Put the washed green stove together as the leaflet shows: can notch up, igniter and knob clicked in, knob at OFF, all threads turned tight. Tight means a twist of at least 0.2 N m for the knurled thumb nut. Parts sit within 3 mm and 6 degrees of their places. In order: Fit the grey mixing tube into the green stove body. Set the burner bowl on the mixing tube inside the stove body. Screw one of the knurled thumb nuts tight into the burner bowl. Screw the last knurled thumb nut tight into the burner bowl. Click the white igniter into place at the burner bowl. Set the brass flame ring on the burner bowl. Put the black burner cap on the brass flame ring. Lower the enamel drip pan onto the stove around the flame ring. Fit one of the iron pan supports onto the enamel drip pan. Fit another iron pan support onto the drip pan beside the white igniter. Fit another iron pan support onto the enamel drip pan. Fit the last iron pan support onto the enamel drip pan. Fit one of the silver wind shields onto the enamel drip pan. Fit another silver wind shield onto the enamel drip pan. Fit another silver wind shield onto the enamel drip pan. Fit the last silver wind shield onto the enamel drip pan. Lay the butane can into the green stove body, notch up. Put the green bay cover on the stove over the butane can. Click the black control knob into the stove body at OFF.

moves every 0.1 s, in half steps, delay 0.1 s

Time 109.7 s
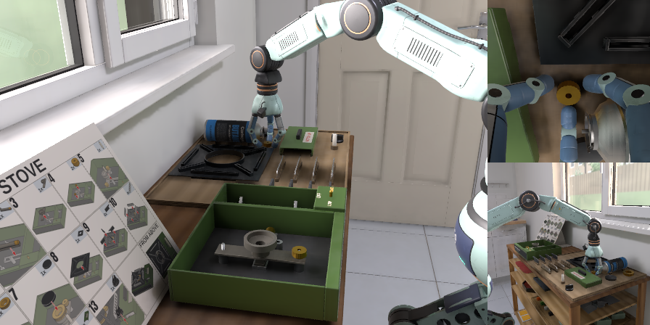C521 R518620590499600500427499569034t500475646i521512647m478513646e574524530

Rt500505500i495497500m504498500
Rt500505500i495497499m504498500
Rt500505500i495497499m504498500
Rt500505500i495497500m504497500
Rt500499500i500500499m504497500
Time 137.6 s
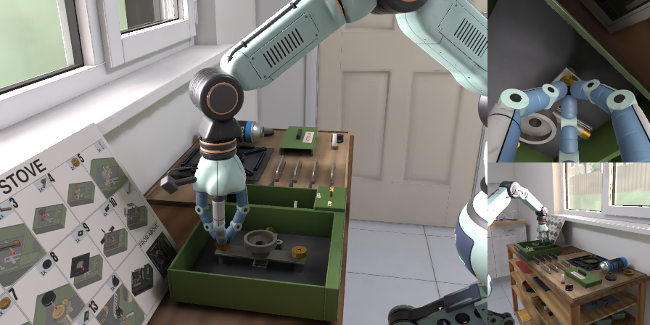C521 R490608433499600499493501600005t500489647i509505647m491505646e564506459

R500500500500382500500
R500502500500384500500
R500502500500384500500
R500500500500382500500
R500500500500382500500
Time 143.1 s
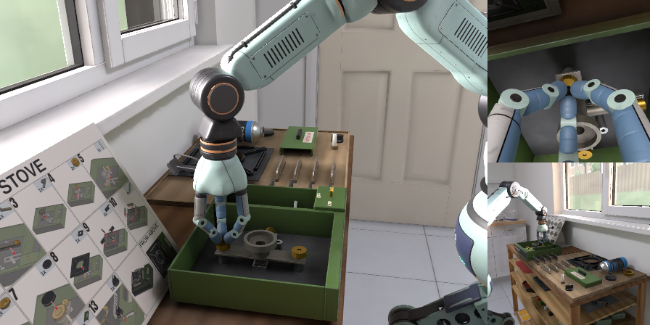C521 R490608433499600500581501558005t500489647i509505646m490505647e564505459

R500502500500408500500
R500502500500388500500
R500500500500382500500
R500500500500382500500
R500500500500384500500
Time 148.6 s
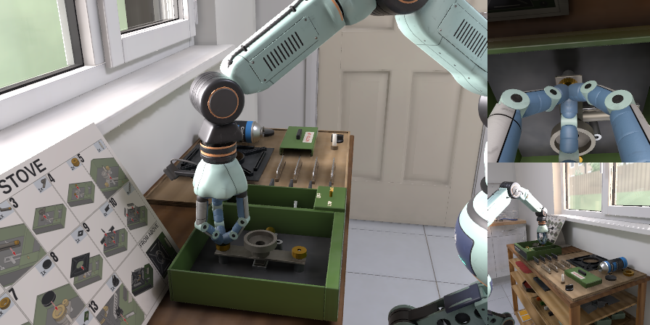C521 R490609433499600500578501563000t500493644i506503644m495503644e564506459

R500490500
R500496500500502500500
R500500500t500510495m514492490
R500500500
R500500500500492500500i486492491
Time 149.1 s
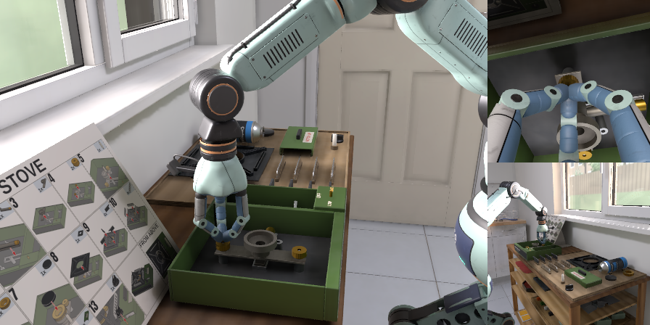C521 R490608433499600499581501558000t500493644i506503644m495503644e564506459

R500498500500454500500t500504497i492496494m508496494
R500498500500412500500t500493501i504503500m495503500
R500498500501392502500t500485502i513508502m486508502
R500500500501388502500t500485503i514508503m486508503
R500500500500388500500t500490501i510506502
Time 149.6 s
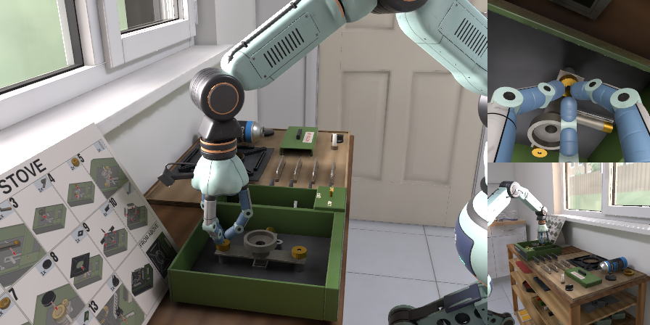C521 R490608433499600499529501596015t500483646i513507645m487507645e564505459

R500502500500386500500
R500502500500386500500
R500502500500396500500
R500500500500436500500
hold
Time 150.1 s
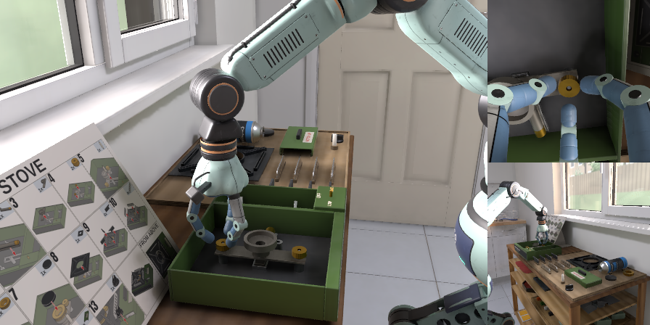C521 R490608433499600499433500574030t500477646i520511646m480512647e564505459

R500500500
R500500500500500500500
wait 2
R500510500
R498518501502500499500
R498516501
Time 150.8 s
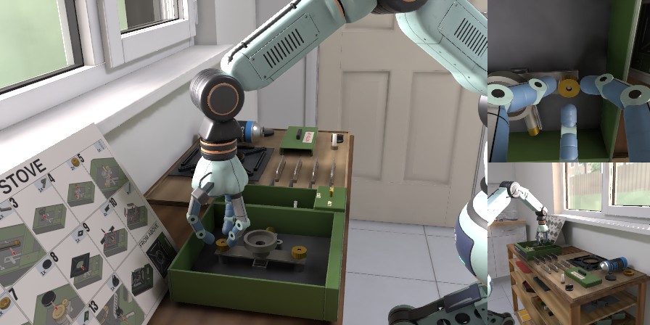C521 R490609433499600499432500573030t500477646i520511646m480512647e564506459

R500512500
R502508499
R500506500
hold
hold
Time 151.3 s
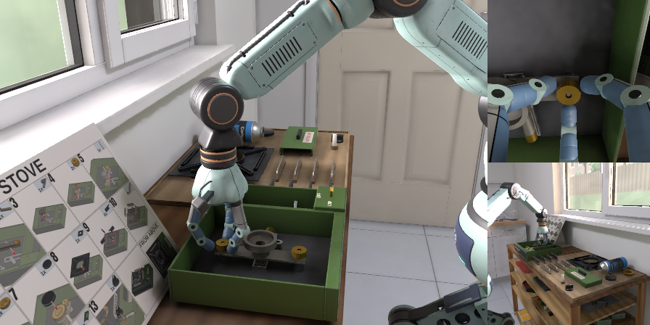C521 R490612433499600500432500573030t500477646i520511646m480512647e563507458

hold
Rt500504500i496498500m505497500
hold
Rt500504500i496498500
Rt500504500i496498500m505497499
Rt500499500i499500500m501499499
Rt500515493i481489489m520489488
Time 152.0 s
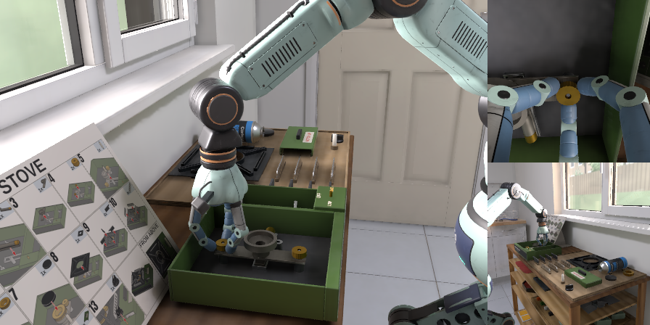C521 R490612433499600500432500573021t500480647i516509647m485509647e563507458

Rt500529482i465480471m535480470
Rt500538472i457475454m543475454
Ri458477455
Rt500535473i459478457
hold
Rt500534474i458479457
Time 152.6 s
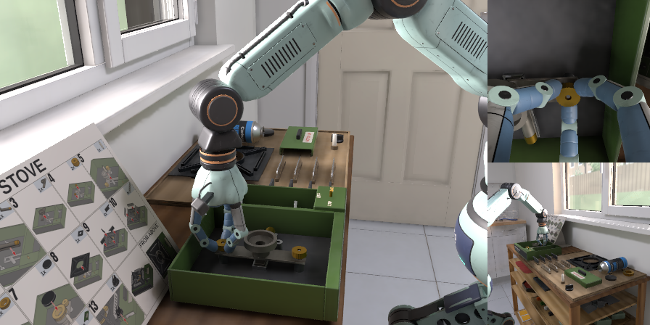C521 R490612433500600500432500573016t500484645i514507645m486509646e563508458

hold
R501496502500504500500
R501496502500514500500
R501498502500520500500
R501496502500520500500
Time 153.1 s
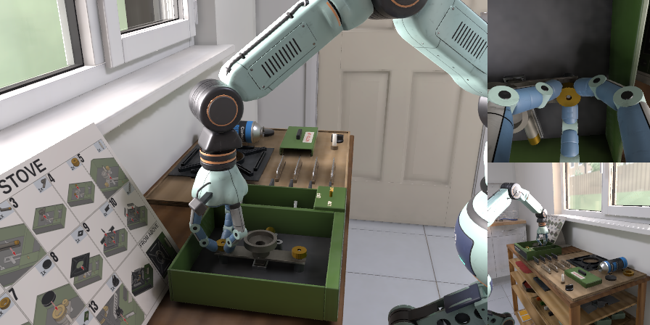C521 R490612433500600500437500578016t500484644i515506645m487509645e563508458

R501496502498520501500
R500496500498522501500t500534475i456481457m540472455
R500496500500522500500
R498496501500520500500
R500496500500522500500i456482456
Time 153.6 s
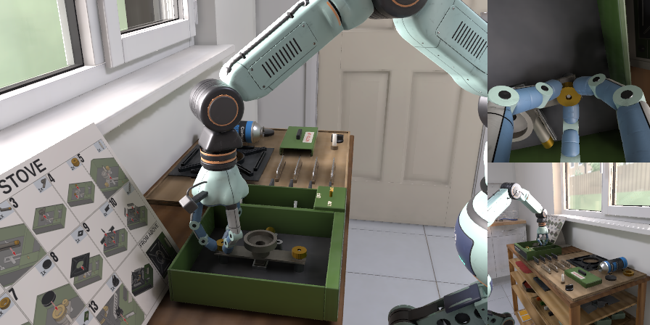C521 R490612433499600500455500589016t500484645i515505645m488510645e563507458

R500496500500522500500
R500496500500520500500
R501496502500520500500i455483457m539471455
R501496502498520501500
R500496500498520501500
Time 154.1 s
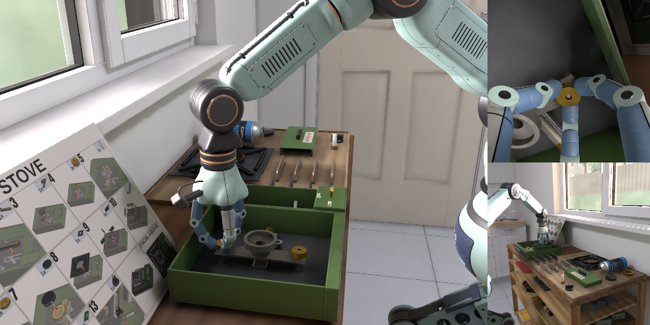C521 R490612433500600500471500596016t500484645i515506645m487509645e563508458

R500496500500522500500
R501496502500522500500
R501496502500520500500
R501498502500520500500
R500496500500520500500
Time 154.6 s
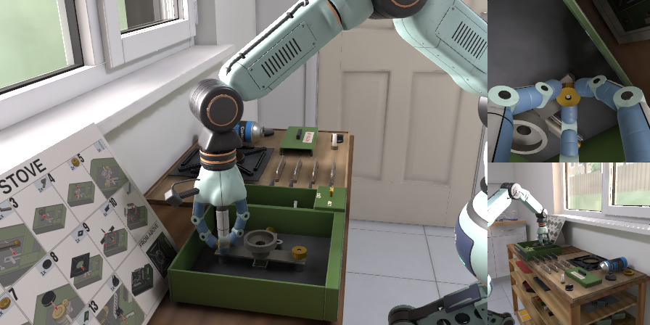C521 R490612433499600500490500600016t500484645i514507645m486509645e563507458

R500496500500522500500
R501496502500522500500
R501496502498520501500
R500496500498520501500i456483456
R500496500500522500500
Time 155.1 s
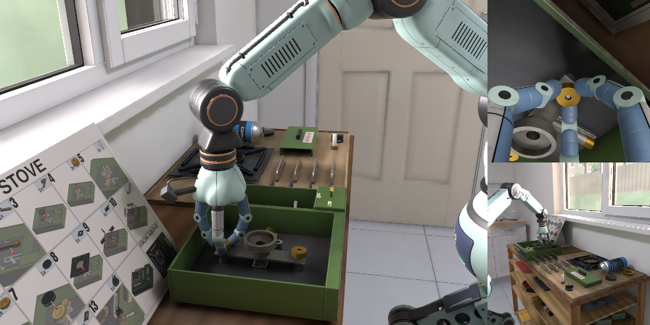C521 R490612433499600499510501600016t500484645i514507645m486509646e563508458

R500496500500518500500
hold
hold
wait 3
R501494502i455484457m540471455
hold
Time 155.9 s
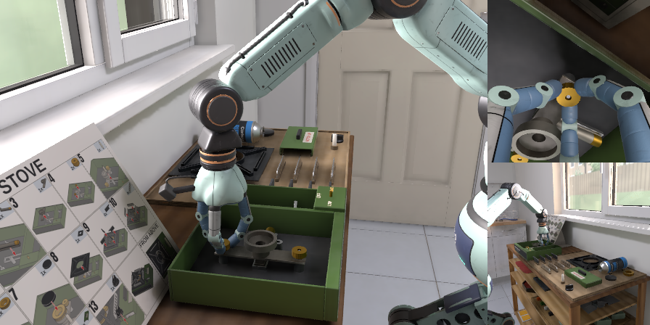C521 R490612433500600500519501598016t500484644i514507645m486509646e563508458

R500494500
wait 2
Rt500519490i472488482m525482482
Rt500499500i499500500m501500500
Rt500498500i502501500m499501500
Rt500497499i502502499m498501499
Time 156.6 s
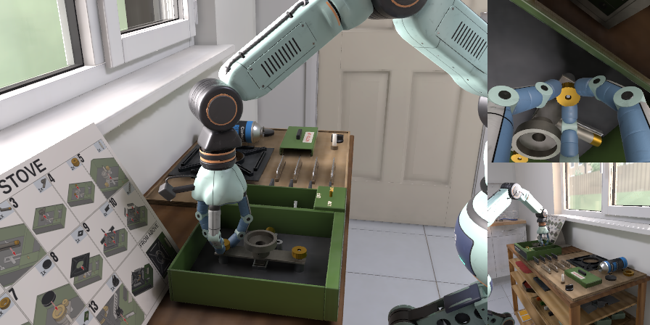C521 R490612433500600500519501598018t500483645i515507646m486510647e563507458

Rt500499499i501501499m499500499
hold
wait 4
R500498500
hold
R500494500
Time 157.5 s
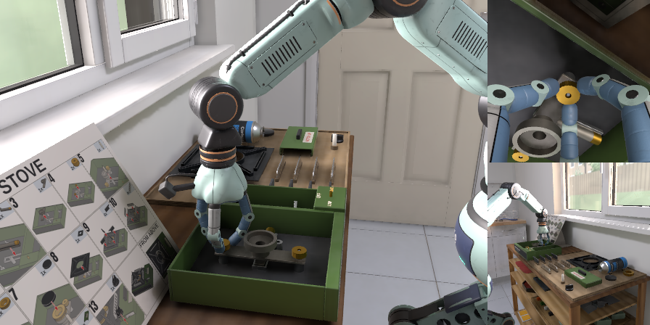C521 R490611433499600499519501598023t500480644i517509645m483511646e563507458

R500488500
R500484500500482500500i501501500m498501500
R500484500500448500500t500499501i502502500
R500486500500424500500t500498502i502502501m497501501
R500494500500418500500t500498502i502502501
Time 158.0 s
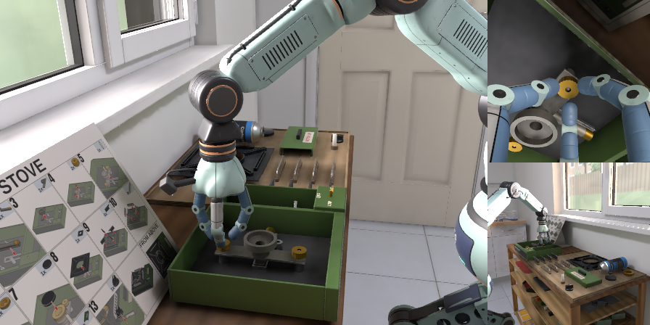C521 R490608433499600499493501600025t500480645i518510645m482511646e564506459

R500498500500418500500t500498501
R500500500500418500500m499500500
R500500500500436500500
R500500500500470500500
hold
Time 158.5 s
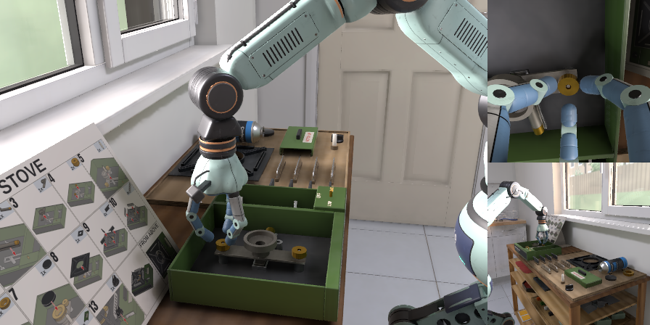C521 R490607433499600499435500576029t500477646i520511646m480512647e564506459

hold
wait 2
R500502500
R500504500
hold
hold
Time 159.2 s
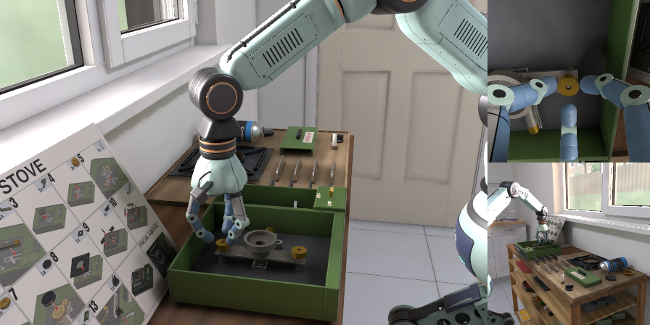C521 R490608433499600499432500573029t500477646i520511646m480512647e564506459

hold
R500508500
R502516499
R502518499
R500514500
R500508500
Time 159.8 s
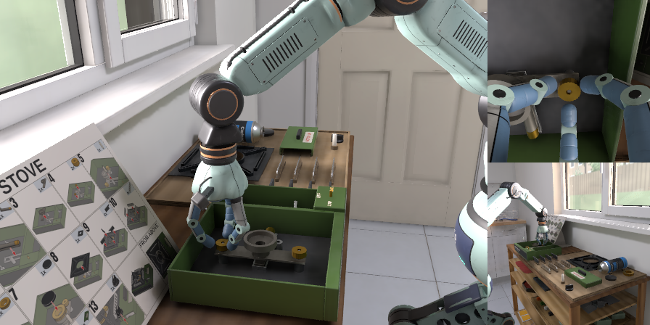C521 R490610433500600499432500573029t500477646i520511646m480512647e564507458

R500504500
R500502500
hold
hold
Rt500504500i496498500m505497500
hold
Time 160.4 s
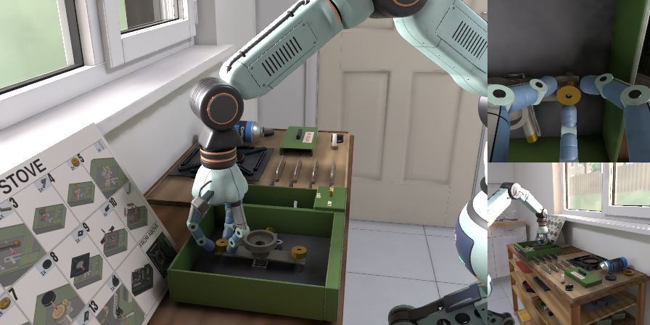C521 R490612433499600499432500573029t500478646i520511646m480512647e563507458

Rt500504500i496498500
Rt500505500i496498500m505497500
Rt500507497i492495496m509495495
Rt500522488i473485481m528484480
Rt500534475i460477461m540477460
Rt500537471i457476455m543475453
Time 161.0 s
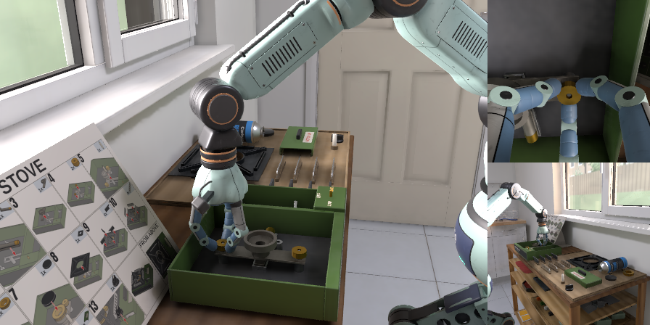C521 R490612433500600499432500573017t500483646i515508646m486508646e563507458

Rt500536472i458477457m542475454
Rt500535473m543475454
Ri459478458
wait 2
R501498502500508500500
R501498502500516500500
R501498502500520500500
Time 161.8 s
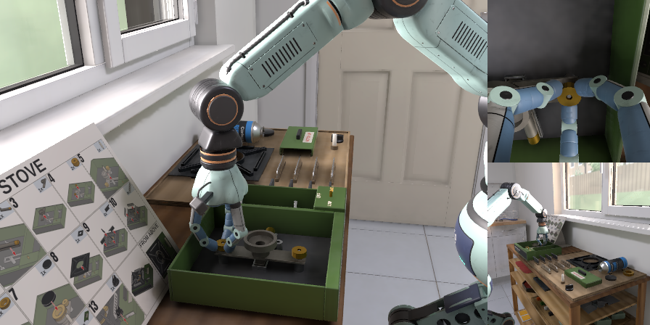C521 R490612433500600500435500576016t500485645i515507645m486509646e563507458

R499498503500522500500
R499498503500520500500t500534474i457480457m541473454
R499498503500520500500
R498498501500522500500i456482457m539472455
R498496501500522500500
